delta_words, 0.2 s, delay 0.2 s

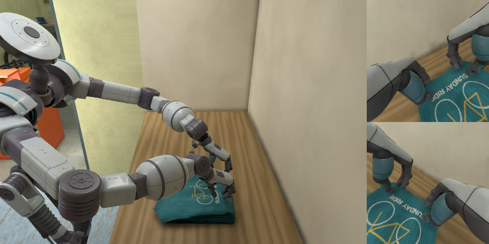R 148 881 938, -2 99 15, 99 0 14, 20, tips 21 37 153, 30 78 154, 6 78 154. L 159 884 1073, -3 99 -14, -99 -1 14, 20, tips 21 -38 153, 30 -78 155, 6 -78 154. Base. Camera 994, -1 48 88, 100 1 0

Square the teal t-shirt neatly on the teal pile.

R right 6 down 35 away 1 tipaway 0t500500500i500500500m500500500 L right 6 down 36 near 2 tipaway 0 open 1t500500500i500500500m500499500 B500500500
